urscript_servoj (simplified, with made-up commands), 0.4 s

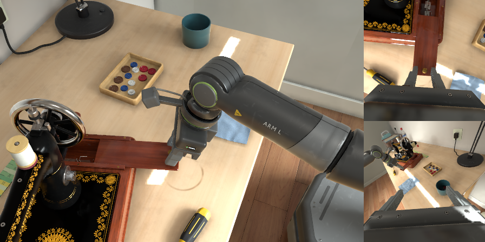R joints 29 1 83 57 -83 -47, 595 -20 984, 22 84 -50, 91 -36 -22, 110. L joints 8 31 87 22 -77 32, 506 456 821, 30 15 -94, 51 -86 3, 33. Torso joints 803. Camera 261 782 1419, 36 -52 -78, -82 -57 0
right: servoj([0.5015, 0.0249, 1.4508, 1.0029, -1.4470, -0.8124])
right: rq_move(0)
left: servoj([0.1398, 0.5462, 1.5185, 0.3851, -1.3492, 0.5576])
left: rq_move(178)
set_torso([0.803])

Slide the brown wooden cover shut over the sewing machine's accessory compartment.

left: servoj([0.1363, 0.5464, 1.5286, 0.3844, -1.3546, 0.5608])
